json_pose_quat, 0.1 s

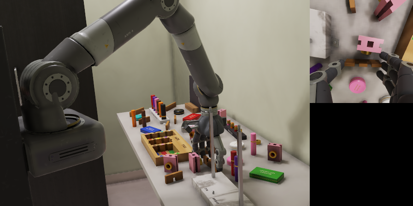R 641 81 36, 1 1 -100, 22 97 2, 99, tips 0 -57 176, 30 57 178, 0 65 178, -30 57 178. Base. Camera -218 -913 593, 52 82 -24, 83 -55 -8
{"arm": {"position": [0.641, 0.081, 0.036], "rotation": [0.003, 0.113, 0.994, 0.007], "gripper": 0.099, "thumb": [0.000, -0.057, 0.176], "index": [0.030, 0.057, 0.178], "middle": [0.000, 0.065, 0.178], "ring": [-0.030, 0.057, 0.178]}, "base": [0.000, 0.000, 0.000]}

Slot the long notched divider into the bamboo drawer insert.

{"arm": {"gripper": 0.084, "thumb": [0.000, -0.047, 0.176], "index": [0.030, 0.053, 0.178], "middle": [0.000, 0.050, 0.178], "ring": [-0.030, 0.053, 0.178]}}
